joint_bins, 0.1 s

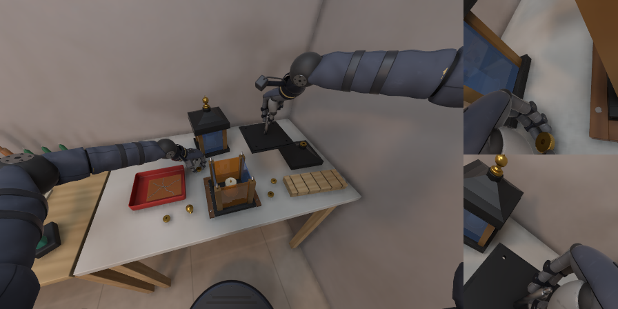R joints 120 35 -117 92 88 -53 45, 628 -132 276, 0 0 -100, 97 26 0, 3, tips 15 37 124, 24 56 126, 7 55 125, -11 42 56, -22 42 51. L joints 81 41 -106 84 77 -31 12, 616 158 15, 0 0 -100, -78 63 0, 18, tips 15 -30 124, 24 -62 125, 6 -62 125, -10 -43 56, -22 -42 51. Torso joints 696. Base. Head 0 45. Camera 132 0 590, 71 0 -70, 0 -100 0

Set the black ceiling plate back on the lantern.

131 126 129 137 124 125 140 0 128 128 128 128 128 128 128 128 128 128 128 128 128 128 128 128 128 128 128 128 128 128 7 128 130 129 128 127 128 128 128 128 128 128 128 128 128 128 128 128 128 128 128 128
